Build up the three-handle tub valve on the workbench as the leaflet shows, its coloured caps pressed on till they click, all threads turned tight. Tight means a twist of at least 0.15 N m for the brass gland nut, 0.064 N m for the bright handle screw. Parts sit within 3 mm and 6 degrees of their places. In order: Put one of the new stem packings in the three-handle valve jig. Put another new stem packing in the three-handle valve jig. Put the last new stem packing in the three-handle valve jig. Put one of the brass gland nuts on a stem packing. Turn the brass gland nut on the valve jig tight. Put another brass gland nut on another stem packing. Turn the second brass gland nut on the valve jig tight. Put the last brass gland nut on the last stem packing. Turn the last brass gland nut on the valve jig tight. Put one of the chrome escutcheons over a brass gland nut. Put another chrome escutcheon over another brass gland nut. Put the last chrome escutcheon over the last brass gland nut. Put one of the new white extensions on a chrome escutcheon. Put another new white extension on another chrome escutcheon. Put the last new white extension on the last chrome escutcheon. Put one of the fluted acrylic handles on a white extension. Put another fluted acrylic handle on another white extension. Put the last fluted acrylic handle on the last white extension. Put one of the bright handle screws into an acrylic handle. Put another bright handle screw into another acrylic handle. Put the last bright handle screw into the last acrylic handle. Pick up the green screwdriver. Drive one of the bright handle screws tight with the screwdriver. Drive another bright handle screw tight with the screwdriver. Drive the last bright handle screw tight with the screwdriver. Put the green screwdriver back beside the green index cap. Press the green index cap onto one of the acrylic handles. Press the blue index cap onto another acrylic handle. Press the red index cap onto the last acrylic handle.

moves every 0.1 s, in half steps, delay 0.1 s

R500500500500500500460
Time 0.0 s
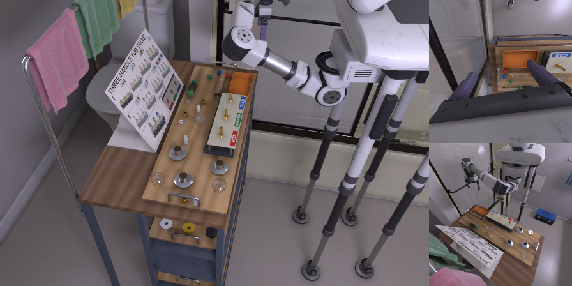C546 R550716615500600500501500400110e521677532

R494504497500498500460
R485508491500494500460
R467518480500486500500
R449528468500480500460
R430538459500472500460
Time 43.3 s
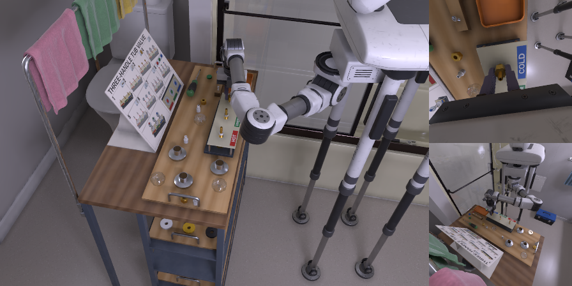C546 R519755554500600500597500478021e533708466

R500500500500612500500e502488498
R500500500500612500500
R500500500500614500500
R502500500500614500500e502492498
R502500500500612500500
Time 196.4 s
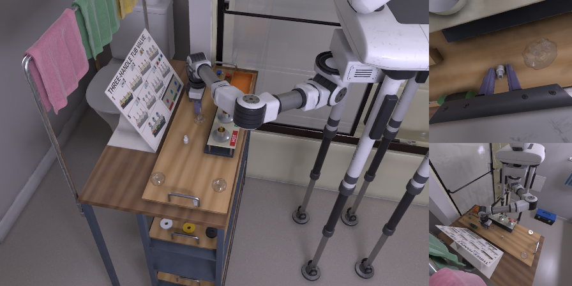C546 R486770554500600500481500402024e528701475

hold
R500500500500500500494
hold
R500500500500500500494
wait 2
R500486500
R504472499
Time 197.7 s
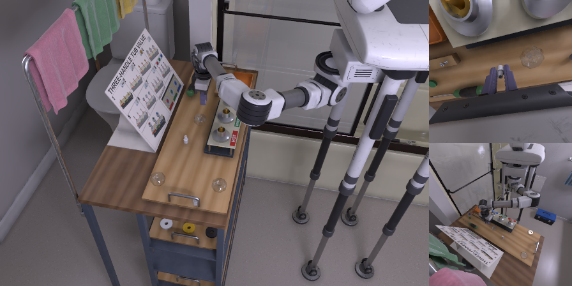C546 R494758554500600500481500402016e531694472

R586430499
R584440499
R580454498
R557482500e518482489
R530506501e509492496
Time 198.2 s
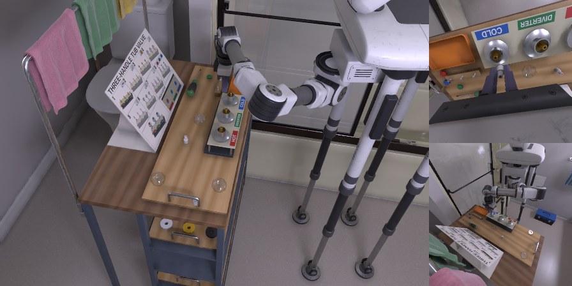C546 R515742553500600500481500402016e539685467

R510512502
hold
R500500500
hold
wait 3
R500508500
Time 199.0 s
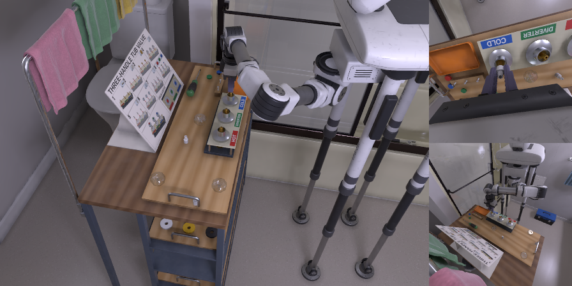C546 R519743554501600500481500402016e540684466

R500516500
R500522500
R500522500
R500522500
R500520500
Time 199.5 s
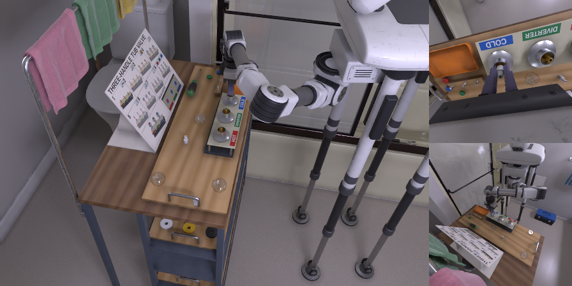C546 R519747554501600500481500402016e540685466

R500512500
hold
R500502500
hold
hold
R500502500500500500513
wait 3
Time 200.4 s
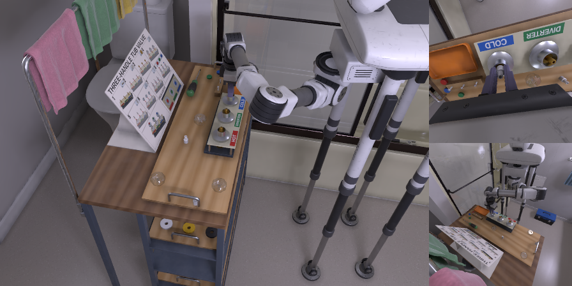C546 R519749554501600500481500402020e539686466

hold
hold
R500494500
R500484500
R498462498
R497438495
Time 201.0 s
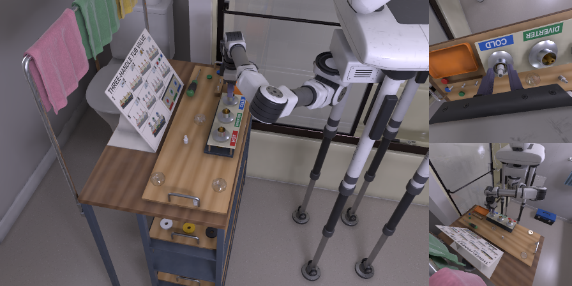C546 R519747554501600500481500402029e540686466

R481444480500500500503
R455476455
R435510435
R428528426
R428534426
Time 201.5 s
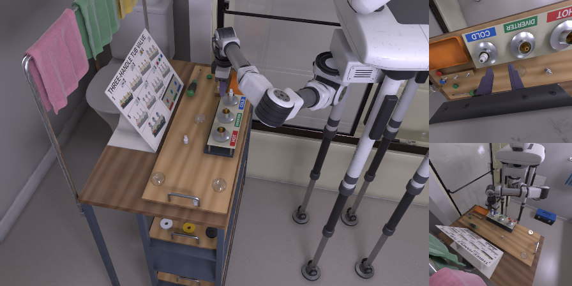C546 R509740544501600500481500402032e544686462

R430534426
R430534426
R430534426e511520484
R428534428
R428534428
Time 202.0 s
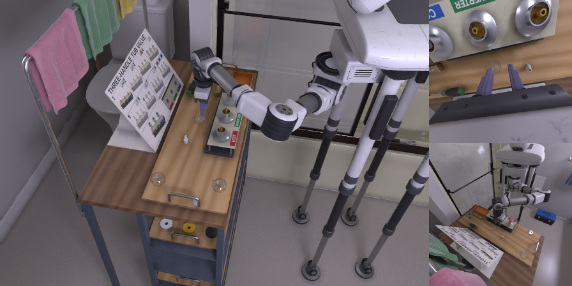C546 R491749525501600500481500402032e547694456

R433534431
R441534436
R454532453
R472530473
R488520490
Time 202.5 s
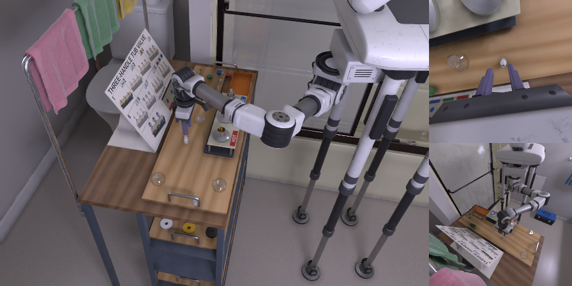C546 R476757510501600500481500402032e547700455

hold
R500502500
hold
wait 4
R500508500
R500520500
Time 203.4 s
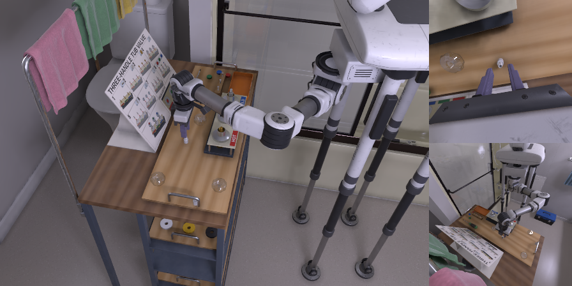C546 R476759509500600500481500402032e546701454

R500538500
R500548500
R500542502
R500530500
R500516500
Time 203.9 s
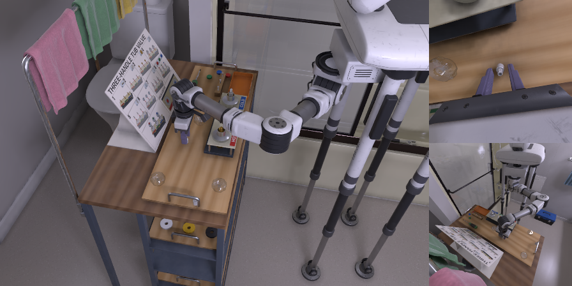C546 R476768509500600500481500402032e546705454

R500510500
hold
hold
R500500500500500500494
hold
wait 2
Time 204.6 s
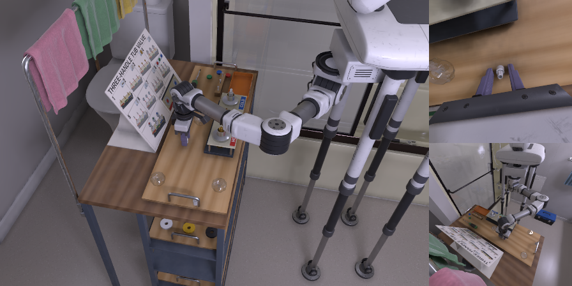C546 R476770509500600500481500402032e546707454

hold
R500498500500500500494
hold
R500500500500500500494
hold
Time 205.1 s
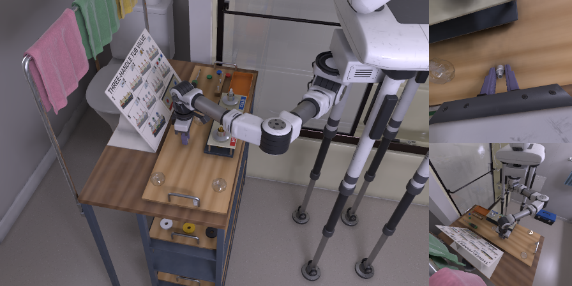C546 R476770509500600500481500402016e546706454

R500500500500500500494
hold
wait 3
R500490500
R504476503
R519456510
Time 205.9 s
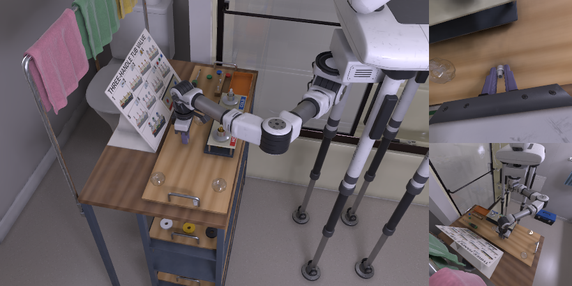C546 R476769509500600500481500402016e546706454

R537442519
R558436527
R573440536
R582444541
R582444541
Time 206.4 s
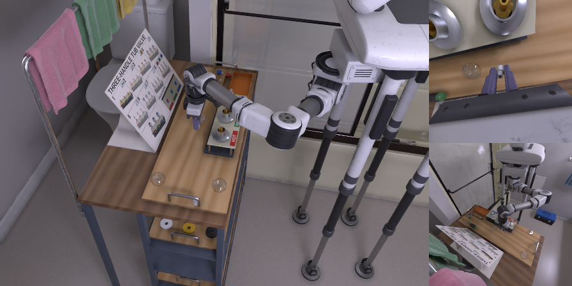C546 R488755516500600500481500402016e551698452

R582442541
R582444541
R578454541
R571468535
R548490525
